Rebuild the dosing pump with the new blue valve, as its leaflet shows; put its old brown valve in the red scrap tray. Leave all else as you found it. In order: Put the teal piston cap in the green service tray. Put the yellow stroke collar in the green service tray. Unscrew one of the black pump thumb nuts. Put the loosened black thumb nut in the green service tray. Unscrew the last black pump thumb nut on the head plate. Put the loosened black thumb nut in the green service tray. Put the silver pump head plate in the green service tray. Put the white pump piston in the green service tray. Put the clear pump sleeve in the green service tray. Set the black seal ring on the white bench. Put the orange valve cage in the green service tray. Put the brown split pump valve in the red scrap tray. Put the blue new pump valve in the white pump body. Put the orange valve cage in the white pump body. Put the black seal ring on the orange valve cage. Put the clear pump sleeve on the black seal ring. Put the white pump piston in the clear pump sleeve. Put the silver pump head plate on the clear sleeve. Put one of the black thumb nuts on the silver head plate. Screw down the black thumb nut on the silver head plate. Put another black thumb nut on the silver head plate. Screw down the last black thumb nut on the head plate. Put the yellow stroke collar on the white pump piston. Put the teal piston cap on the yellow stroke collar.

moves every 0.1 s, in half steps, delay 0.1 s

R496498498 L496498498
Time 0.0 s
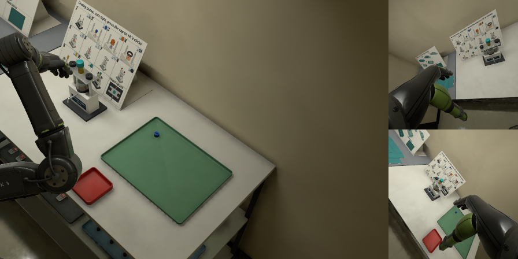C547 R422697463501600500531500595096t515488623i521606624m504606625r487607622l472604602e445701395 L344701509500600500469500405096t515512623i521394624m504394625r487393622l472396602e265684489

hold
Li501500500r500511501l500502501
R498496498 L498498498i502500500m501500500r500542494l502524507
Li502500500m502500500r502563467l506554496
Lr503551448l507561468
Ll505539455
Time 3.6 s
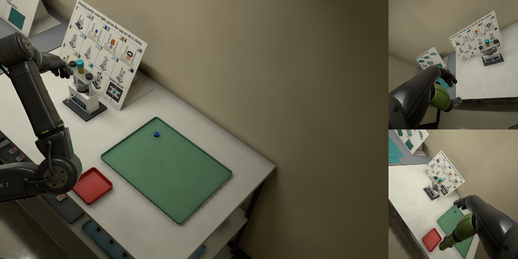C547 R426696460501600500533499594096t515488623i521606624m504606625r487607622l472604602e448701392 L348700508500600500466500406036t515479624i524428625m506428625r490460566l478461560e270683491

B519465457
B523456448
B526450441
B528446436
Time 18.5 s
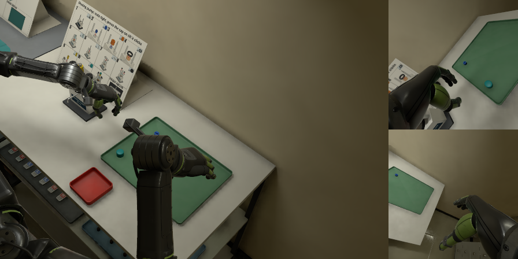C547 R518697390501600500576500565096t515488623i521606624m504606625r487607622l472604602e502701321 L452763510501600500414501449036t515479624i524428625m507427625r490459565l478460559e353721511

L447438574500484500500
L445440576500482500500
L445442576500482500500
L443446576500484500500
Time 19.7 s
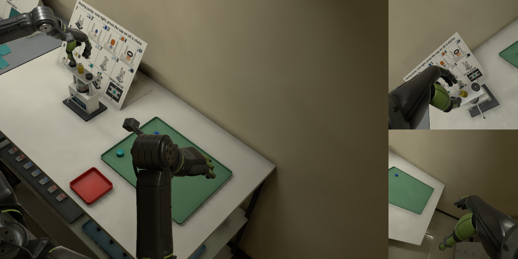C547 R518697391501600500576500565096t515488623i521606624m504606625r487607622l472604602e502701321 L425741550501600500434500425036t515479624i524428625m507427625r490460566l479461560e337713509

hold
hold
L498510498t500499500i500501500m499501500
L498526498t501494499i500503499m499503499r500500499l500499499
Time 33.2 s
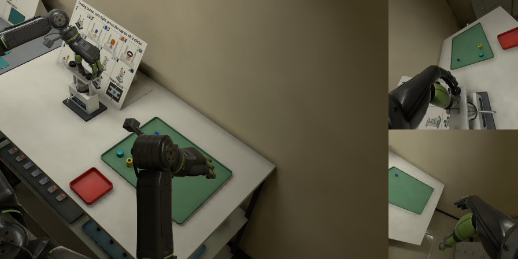C547 R518697391501600500576500565096t515488623i521606624m504606625r487607622l472604602e502701321 L433754542500600500405500530022t515471625i524435626m507434625r490459566l478461559e350718511

Lt500496499i500503499
Lt501488497i499507498m499505498r500500498l501500498
Lt502482494i498510497m499508497r500500497
Lt502481494i498510497m499509497l501500497
L498498498500498500500t502481494i498511497m500510497r500500497
L500498498500484500500r500500497l501500498
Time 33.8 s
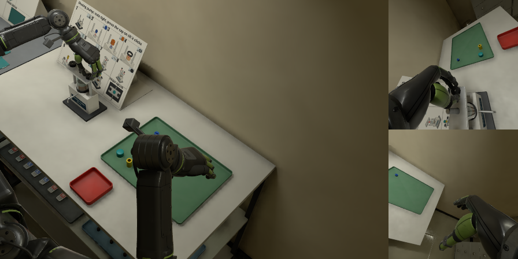C547 R518697391501600500576500565096t515488623i521606624m504606625r487607622l472604602e502701321 L433754542500600500404500529018t515469624i524437625m506436625r490460562l479461556e349718511

L500498498500466500500l500500498
L498498498502442500500r500500497l500500498
L498498498500422500500
L498498498500412500500r500499497l500499498
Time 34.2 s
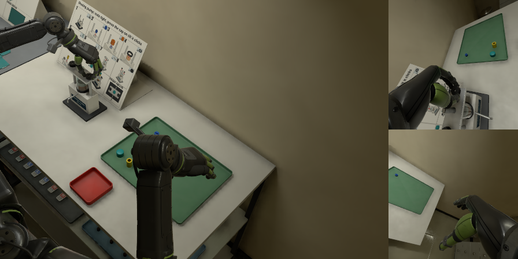C547 R518697391501600500576500565096t515488623i521606624m504606625r487607622l472604602e502701321 L433754542500600500401500489018t514470624i524437626m506436625r490460559l479461554e341717510

L498500498500410500500
L498500498500410500500
L496500500500404500500r500499498l500499498
L496500500500398500500
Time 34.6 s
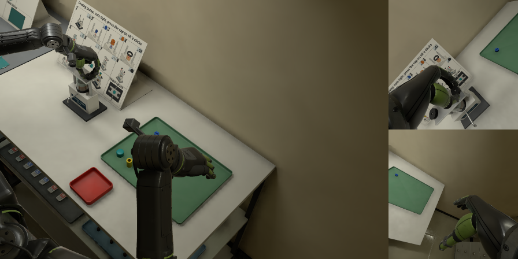C547 R518697390501600500576500565096t515488623i521606624m504606625r487607622l472604602e502701321 L434754542500600500430500429018t515469624i524437626m506436625r490459557l478459552e340716510

L496500500500394500500
L496500500498394500500r499498499
L496500500498392500500e591500505
L496500498500402502500
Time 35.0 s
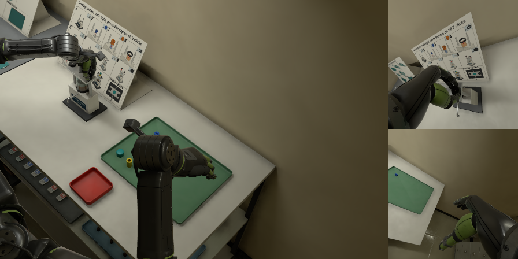C547 R518697390501600500576500565096t515488623i521606624m504606625r487607622l472604602e502701321 L434753542501600500503500400018t515470624i524437626m506436625r490457556l478459551e356716512

L496500498500442502500
L496500498
hold
hold
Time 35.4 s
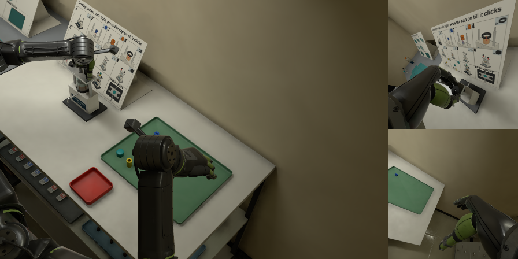C547 R518697390501600500576500565096t515488623i521606624m504606625r487607622l472604602e502701321 L434753542501600501528501404018t516470624i524437626m506436625r490457555l478459551e363717512

L496500498498510500500t501486496i499508498m500506498
L496500498498524500500t500496499i500502499m500502499
L496500498500554500500t499501500i500499500m500499500e452492503
L496502500500582500500t499503500i499497500m500496500
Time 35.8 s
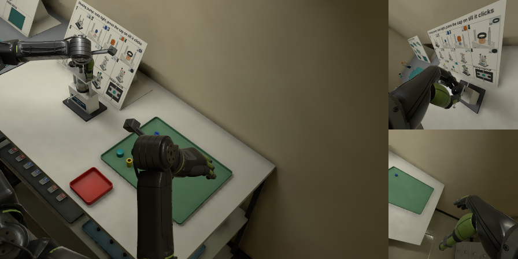C547 R518697390500600500576500565096t515488623i521606624m504606625r487607622l472604602e502701321 L433754542500600501500501400021t517471625i524436626m506435625r490457555l478459551e358716512

L496502498498596500500t499505500i499494500m500495500
L498498498498598500500t498507500i500492500m500493500r500501502l501502503
L500498498500598498500t499505500i500495500m500496500r500502506l501502505
L502496502502592496500t499502500i500498500r500502504l500501504
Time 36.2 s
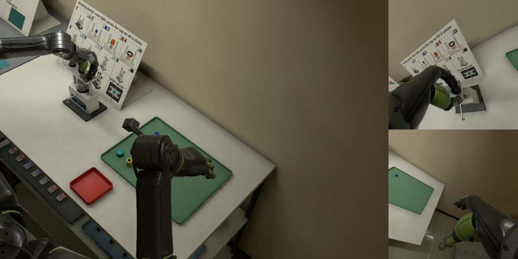C547 R518697391501600500576500565096t515488623i521606624m504606625r487607622l472604602e502701321 L433754542499600500441499419034t515477625i524428626m506429625r490458558l479460553e343717511

L507494511502558496500i500501500r500502506l500500502
L514494519r500501505l500500502e506492501
L519496504500504498500e514496503
L519496488e514500503
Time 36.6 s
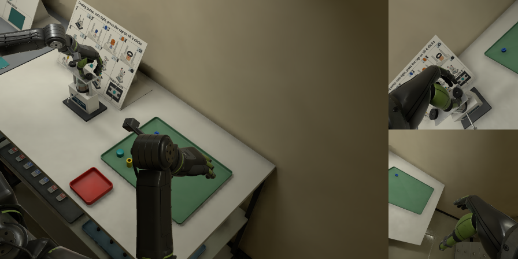C547 R518697391501600500576500565096t515488623i521606624m504606625r487607622l472604602e502701321 L435754544500600500423500436039t514483625i524429626m506429625r490460565l478461557e342716510

L524496478t501493499r500500501l501500502
L523496472t503492499r500500501
L498496458t503492499
L467498451t501497499l500500501
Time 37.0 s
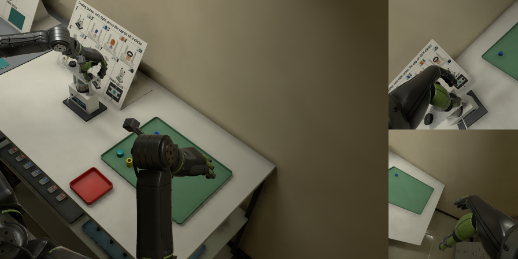C547 R518697391500600500576500565096t515488623i521606624m504606625r487607622l472604602e502701321 L439754538500600500423500437032t515476624i524429626m506429625r490460566l479461559e343716511

L460496482t500501500
L468496519
L472498537
L466500542m498505499
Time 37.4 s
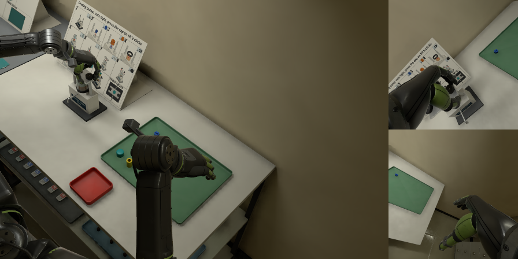C547 R518697390500600500576500565096t515488623i521606624m504606625r487607622l472604602e502701321 L432754540501600500422501437036t515476624i524428626m507423626r490460566l478461559e337716509

L460500538m498509498
L461500536i499504499m499508498
L499500534i498508498m500502499
L541498530m500499500
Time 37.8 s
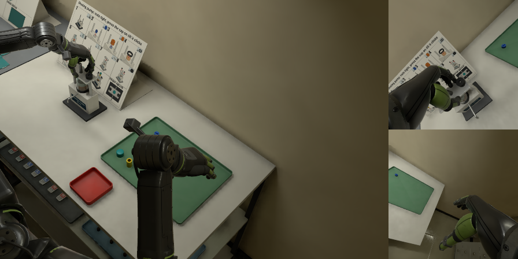C547 R517697391501600500576500565096t515488623i521606624m504606625r487607622l472604602e502701321 L429754547500600500423500437031t515477624i524430625m506431624r490460566l478461559e335716509

L549498505i500501500m501498501
L534498479i500499501e525496506
L519496468e506494501
L517496468
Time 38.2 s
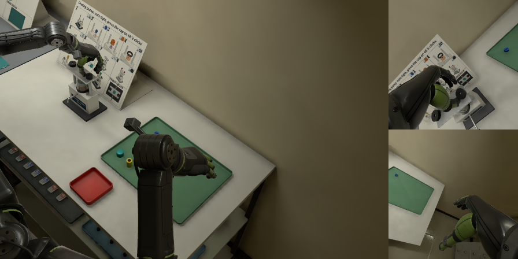C547 R518697391501600500576500565096t515488623i521606624m504606625r487607622l472604602e502701321 L435754545500600500423500436036t510480624i523429626m507430625r490460566l478461559e342716510

L525496471t506497500
L527498469t507495500
L502498456t506493500
L469500451t502497500
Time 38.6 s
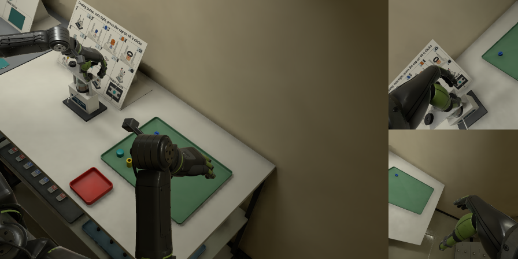C547 R518697391500600500576500565096t515488623i521606624m504606625r487607622l472604602e502701321 L439754538500600500423500437032t516477624i523429626m507430625r490460566l478461559e343716511

L458496482t499500500
L466496519
L472498537
L464500544m498504499
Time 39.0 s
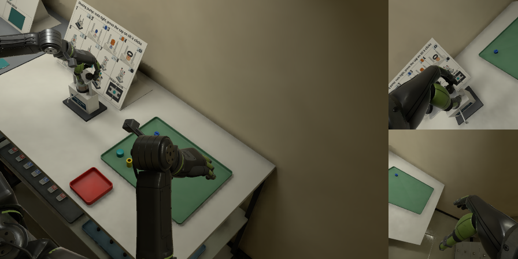C547 R518697390501600500576500565096t515488623i521606624m504606625r487607622l472604602e502701320 L433753538501600501422501437036t516477624i523429626m508423627r490460566l478461559e337716509

L458502538m497508498
L461502536m498507498
L499500534i499508498m500502499
L541498530m501499500
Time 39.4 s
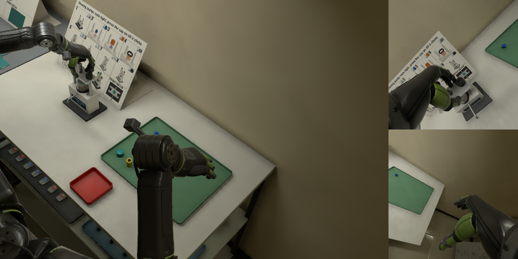C547 R517697391501600500576500565096t515488623i521606624m504606625r487607622l472604602e502701321 L429754547501600500423500437031t516477624i524430625m506431625r490460566l478461559e335716509

L549498505i500501500e545494512
L534498479i500499501e525494506
L519496468
L513496469
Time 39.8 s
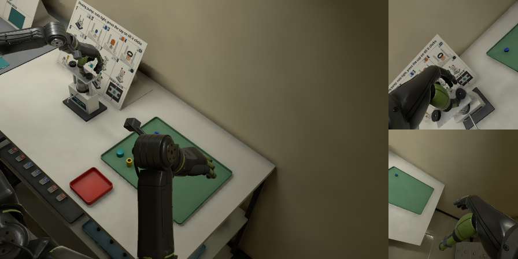C547 R518697391501600500576500565096t515488623i521606624m504606625r487607622l472604602e502701321 L435754545500600500423500436036t510480624i524429626m507430625r490460566l478461559e342716510

L498496478t506497500
L483498486t507496500
L483498492t505496500
L492498497t501499500
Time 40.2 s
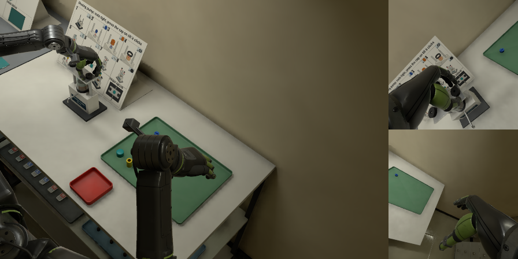C547 R518697390501600500576500565096t515488623i521606624m504606625r487607622l472604602e502701321 L434754542500600500423500437032t517477624i524429626m507430625r490460566l478461559e339716510

Lt498500500
hold
hold
hold
L507496509
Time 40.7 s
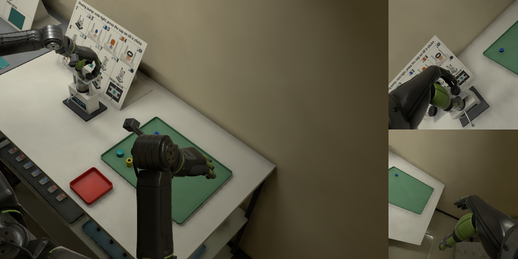C547 R518697391501600500576500565096t515488623i521606624m504606625r487607622l472604602e502701321 L433754542500600500423500437032t515477624i524429626m507430625r490460566l478461559e339716510

L514496519
L519498506
L519498488
L524498478t501494499
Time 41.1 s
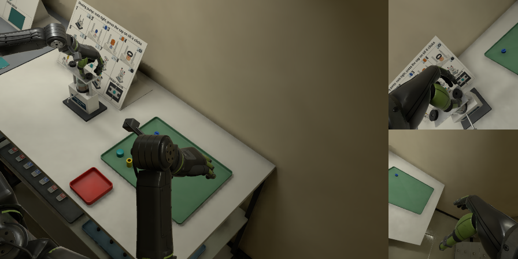C547 R518697391501600500576500565096t515488623i521606624m504606625r487607622l472604602e502701321 L436754543500600500423500436038t512483625i524429626m507430625r490460566l478461559e343716511

L523498472t503493499
L498500458t503492499
L467500449t501497500
L458496480t500500501
